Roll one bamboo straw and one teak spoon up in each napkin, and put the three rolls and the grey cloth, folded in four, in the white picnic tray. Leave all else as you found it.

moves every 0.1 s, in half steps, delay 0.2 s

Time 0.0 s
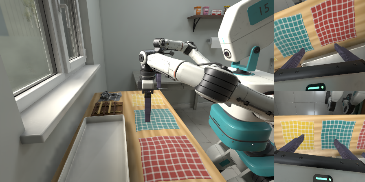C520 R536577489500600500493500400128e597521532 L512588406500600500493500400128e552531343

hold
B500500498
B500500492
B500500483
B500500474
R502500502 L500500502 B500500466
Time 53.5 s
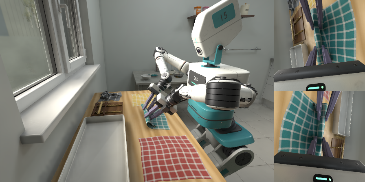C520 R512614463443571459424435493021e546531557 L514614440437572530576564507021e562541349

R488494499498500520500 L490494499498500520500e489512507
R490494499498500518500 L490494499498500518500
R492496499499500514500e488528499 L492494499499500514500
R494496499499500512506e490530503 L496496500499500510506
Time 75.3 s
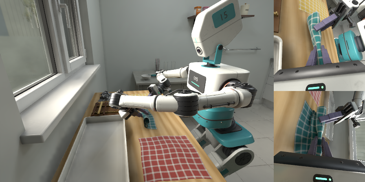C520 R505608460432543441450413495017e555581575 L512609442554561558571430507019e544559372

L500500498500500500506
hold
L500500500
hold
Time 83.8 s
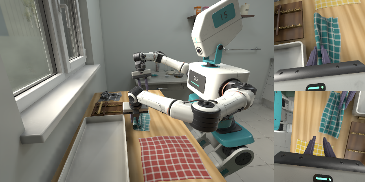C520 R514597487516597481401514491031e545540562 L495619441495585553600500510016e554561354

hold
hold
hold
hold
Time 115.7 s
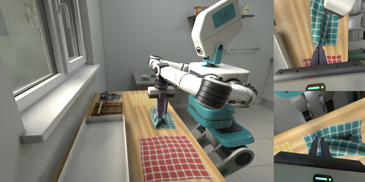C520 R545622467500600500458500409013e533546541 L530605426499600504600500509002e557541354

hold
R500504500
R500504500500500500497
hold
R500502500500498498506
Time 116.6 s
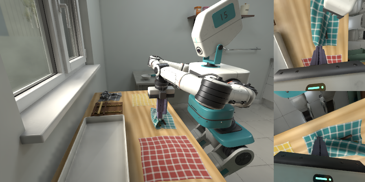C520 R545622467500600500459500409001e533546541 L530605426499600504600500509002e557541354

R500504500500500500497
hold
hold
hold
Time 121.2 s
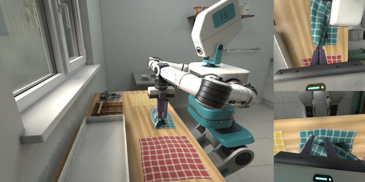C520 R544622462500600500489500401043e532548536 L530605426499600504600500509002e557541354

hold
R500504502500500500495
hold
R500506500500500500495
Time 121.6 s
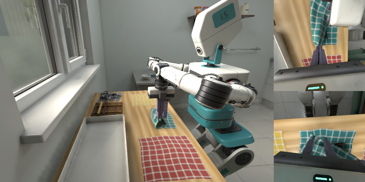C520 R544622462500600500489500401038e532548536 L530605426499600504600500509002e557541354

hold
R500504500500500498494
hold
R500504502500500500495
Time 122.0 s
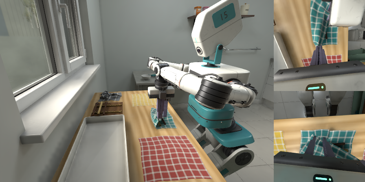C520 R544622462499600500489500401029e532548536 L530605426499600504600500509002e557541354

R502506502
R502506500500500500495
hold
R500504500500500500495
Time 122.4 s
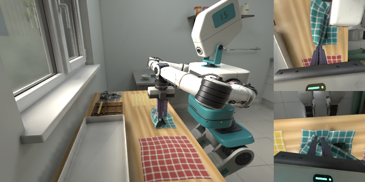C520 R544622462500600500489500401019e532548536 L530605426499600504600500509002e557542354

hold
R500506502500500498497
hold
R500504502500502500497
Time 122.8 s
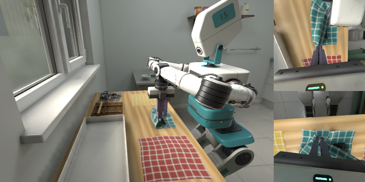C520 R544622462500600500489500401009e532548536 L530605426499600504600500509002e557542354

hold
R502506502
hold
hold
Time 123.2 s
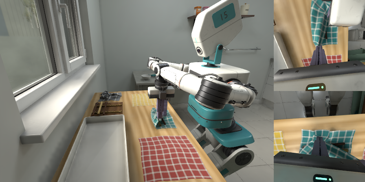C520 R544622462500600499488499401002e532548536 L530605426499600504600500509002e557542354

R500506502502500498504
hold
hold
hold
hold
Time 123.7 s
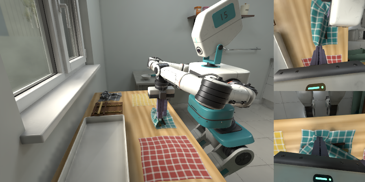C520 R544622462500600500488500401002e532548536 L530605426499600504600500509002e557541354

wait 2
R500500502496500500500
R500494502494500499500
R500486502490500499500
R498478502488500499500
R496478502488500499500
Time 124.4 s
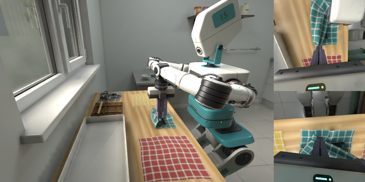C520 R544621462500600497488498401002e532548538 L530605426499600504600500509002e557542354

R496478502488500499500
R494476503488498499500
R487474505486500499500
R481474506486500497500
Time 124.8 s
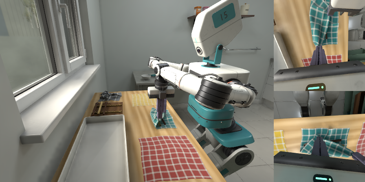C520 R543616462501599487488487401002e534549545 L530605426499600504600500509002e557541354

R477474510486500497500
R473474510488500499500
R473478510492500501500
R471480511
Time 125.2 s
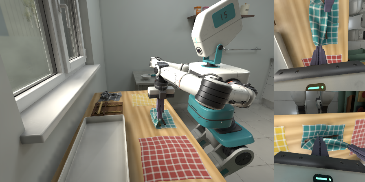C520 R540610464503597478488478403002e538550554 L530605426499600504600500509002e557541354

R469482511500496500500
R467484511500494502500
R467486509500492502500
R473488510500494502500
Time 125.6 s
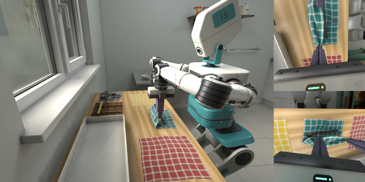C520 R532605467503597474490475404002e540550558 L530605426499600504600500509002e557541354

R479492506500496502500
R487496505502496502500
hold
hold
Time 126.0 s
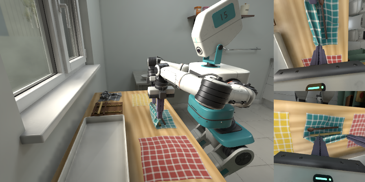C520 R527603468503596474495474404002e540551558 L530605426499600504600500509002e557541354

hold
R490502499500500498500 L490502497498500496500
R478504498501496494500 L480504496499500490500
R468506495501494490500 L474508496499500488500
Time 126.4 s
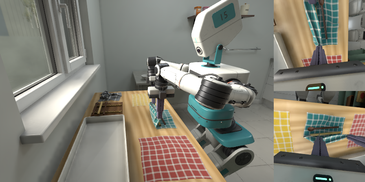C520 R527603468503597474496474403002e540550558 L530605427500600504600500509002e557542354

R464506495501494488500 L470508495501500488500
R462508495501494488500 L468506495501500486500
R462508495501494488500 L466508495501500486500
R464510495501494488500e487500469 L466510497499500486500
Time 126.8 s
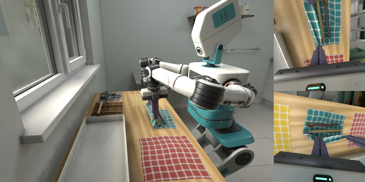C520 R519604467512596475498475403002e537552554 L524606426509599505599490509002e554544357

R464512495501494490500e487506469 L470512497499500486500
R464514497501494490500e485512464 L470516497501500488500
R466522497499496488500e487514467 L468518497501500488500
R468524497499496490500 L470520497501500488500
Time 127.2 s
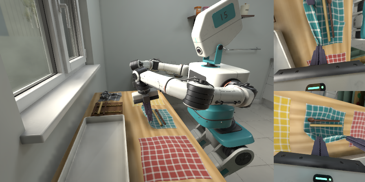C520 R512606466521595476500476403002e534554547 L517608425520598505598480509002e550547362

R470526499501496492500 L472522497501500490500
R472524497501498492500 L476522496501500492500
R474526498501500494500 L478522498501500494500
R476528498500500496500 L480522498500500496500
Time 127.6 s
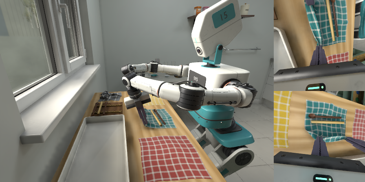C520 R505612465531592477501475403002e531557539 L510613424529595506595470509002e546551369

R478526498 L480520498498500496500
R482524498502500498500 L484516497
R488518499 L488514499500500498500
R494510499 L494508499
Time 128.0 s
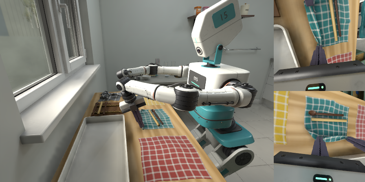C520 R500617465534591477501475403002e530561533 L506617424533594507594467509002e543554374

R498502500500500500500
R500500500
hold
R500500500500500500512 L500500500500500500512
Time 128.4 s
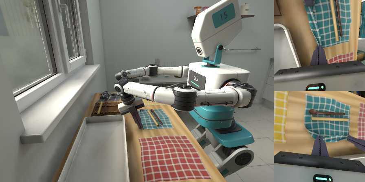C520 R498619465535591478500476403002e530562531 L505619424534594507594466509002e543555375

hold
R500498500500500500528 L498498500500500500526
R498496500 L498496500
R498494500 L500494500
R500494500
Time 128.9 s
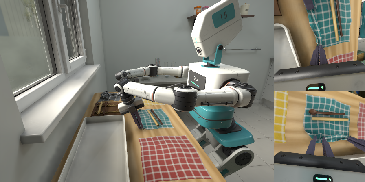C520 R498619465535591478500476403030e530562531 L504619424534594507594466509014e543555375

L500498500
hold
hold
hold
hold
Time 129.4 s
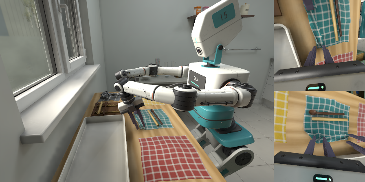C520 R498618465535591478500476403030e529561531 L504618424534594507594466509028e543555375

R498494500500504498500 L498492500
R496484500502506498500 L496484500
R496478500504508498500 L496478500
R494476499504510496500 L496476500
R494476499504512496500 L494476499
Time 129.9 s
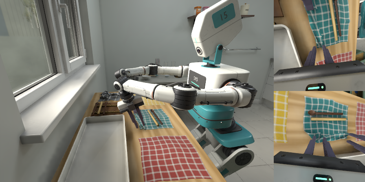C520 R498616465535591477497477403030e529560530 L504616424534594507594466509028e543554376

R494476499504514496500 L494478499
R496480500506514497500 L496480500
R500488498506514497500 L498486500
R502492498506516497500 L502490498
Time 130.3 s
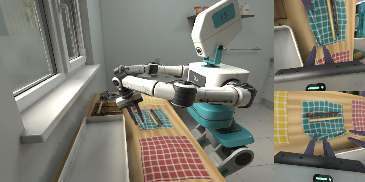C520 R496611465536591477487481403030e529558528 L503611424534594507594466509028e543552377

R504492500508518499500 L508492497500500502500e507486487
R510492499510520499500 L513492495502500504500
R514492497510522499500 L515492493502500504503
R514494497512524499500 L517492492502500504500
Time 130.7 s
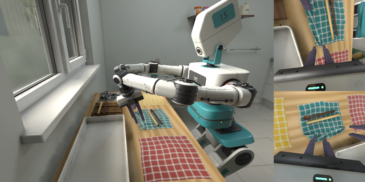C520 R497609464534591478474487404030e530556528 L504608423533594507594467509028e543549376

R516494497512524501500 L521492490501498506504
R521494494512526501500 L525492488501498508500
R525494494514528501500 L527492488503500508500
R524496496514530503500 L529494489503500506500
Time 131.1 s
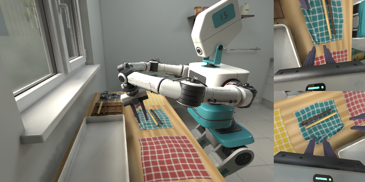C520 R501607463530593481457495410030e530554532 L508607421528596508595471509032e546548369

R524496496514530503500 L531494487503498506503
R527494494514530503500e505474507 L531494487503498508500
R529494493514532503500 L534494485503500508500
R529496493514532505500 L536494483503500508500
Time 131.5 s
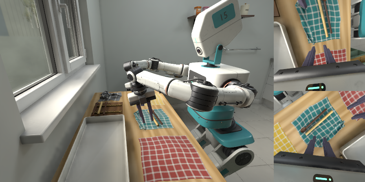C520 R506606462524596485437503422030e531550535 L515605418522597510597477510035e552547359

R529496495514532505500 L534496485503500510504
R529496495512532505500 L534496485503500510500
R529496495509532507500 L534496485501498508500
R529496495509530507500 L534496485501498508500
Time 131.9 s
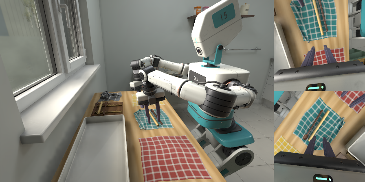C520 R512605461517598489422507438030e533545536 L521604415515598512598484509039e559546350

R527496494509530507500 L534496485503500508503
R525498492509528507500 L531496487503500506500
R525498494507528507500 L529496487503500506500
R522498496505526507500 L527496488501500508500
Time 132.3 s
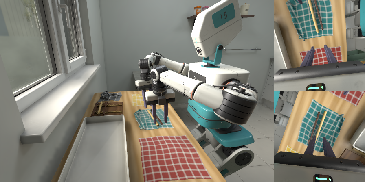C520 R519604460509599494408506461030e534540536 L530603412507599515599492510042e567547342

R522498496506524505500 L525498490501500506500
R518498496506520505500 L521498490502500504500
R516498495504518504500 L519498490502500504500
R512498497502514504500 L517498494502500504500
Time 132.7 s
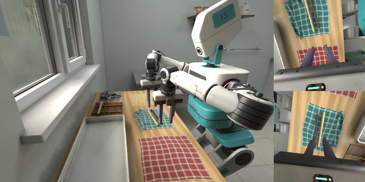C520 R524604459503600498402503480030e535536534 L535603409501599516599497510042e574548336

R510498499502510504500 L513498495
R504500498502506502500
R502500500 L502500500500500500500
hold
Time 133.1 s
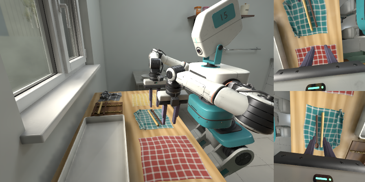C520 R526604458500600500401500490030e536533533 L539602408498599517600500510042e579549333

L500500500
R500500500500500500505
R500508498500498500500
R501514494500494500514e499500494
R501520492500492500500
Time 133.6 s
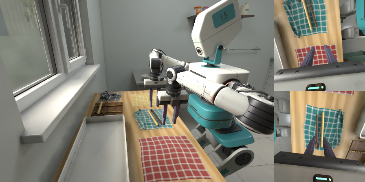C520 R527604458500600500400500490030e536533533 L539602408498599517600500510042e579549333

R503524492500490500507
R503526494500490500500
R503526492500490500505
R503526494500492500500
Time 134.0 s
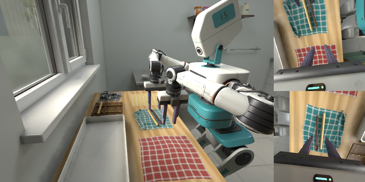C520 R527608457500600500401500485051e535534531 L539602408498599517600500510042e579548333

R500524496500494500500
R500522498
R500520498
R500520500
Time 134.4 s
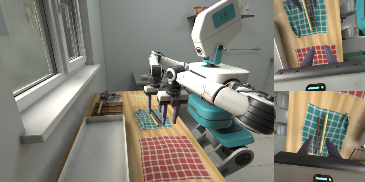C520 R527614456500600500402500478056e534537530 L539602408498599517600500510042e579549333

R500520500
R500518500
R500516500
R500514500
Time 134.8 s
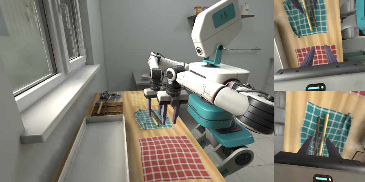C520 R527618455500600500402500478056e533539529 L539602408498599517600500510042e579549333

R500510500
hold
R500502500
hold
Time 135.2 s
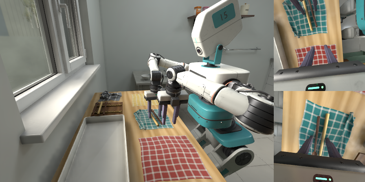C520 R527621455500600500402500478056e533541529 L539602408498599517600500510042e579549333

hold
R500498500500500500497
hold
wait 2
R500500500500500500497
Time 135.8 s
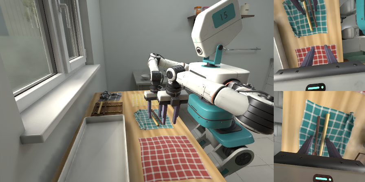C520 R527621455500600500402500478056e533541529 L539602408498599517600500510042e579549333

hold
R500500500500500500497
hold
R500500500500500500497
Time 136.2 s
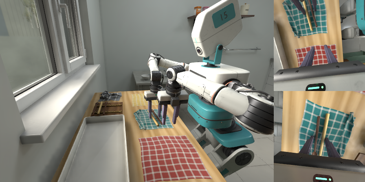C520 R527621455500600500402500478050e533541529 L539602408498599517600500510042e579549333

hold
R500500500500500500497
hold
R500500500500500500497
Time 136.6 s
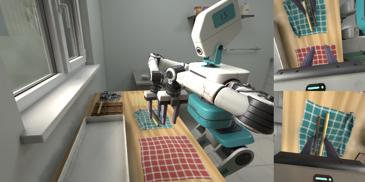C520 R527621455500600500402500478044e533541529 L539602408498599517600500510042e579549333

hold
R500500500500500500497
hold
R500500500500500500497
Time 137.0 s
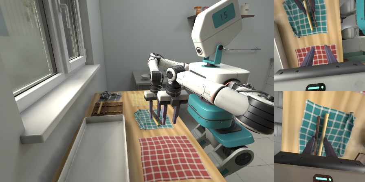C520 R527621455500600500402500478038e533541529 L539602408498599517600500510042e579549333

hold
R500500500500500500497
hold
R500500500500500500497
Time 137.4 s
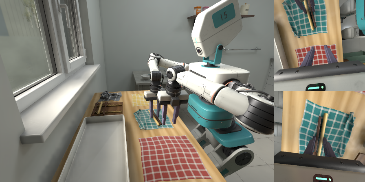C520 R527621455500600500402500478032e533541529 L539602408498599517600500510042e579549333

hold
hold
hold
hold
